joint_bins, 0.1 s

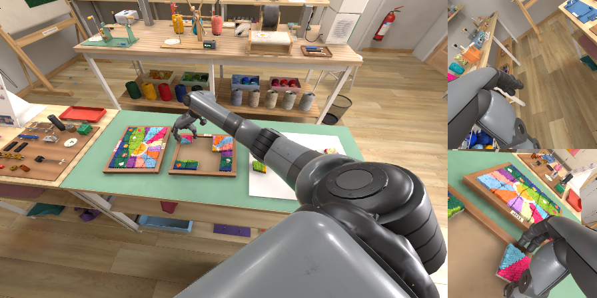R joints 46 27 -26 56 69 -65 -49, 698 -180 36, 0 0 -100, 50 87 0, 65, tips 17 6 124, 27 87 125, 6 88 125, -13 40 66. L joints -13 107 14 123 68 -89 102, 483 477 308, 0 1 -100, -39 -92 0, 96, tips 17 13 122, 29 -106 123, 6 -107 125, -18 -107 121. Torso joints 682. Base. Head -31 50. Camera 116 -40 632, 54 -33 -77, -52 -85 0

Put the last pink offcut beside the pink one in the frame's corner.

127 130 129 132 128 126 130 171 128 128 128 128 128 128 128 128 128 128 128 128 128 128 128 128 128 128 128 255 128 128 128 128 128 128 128 128 128 128 128 128 128 128 128 128 128 128
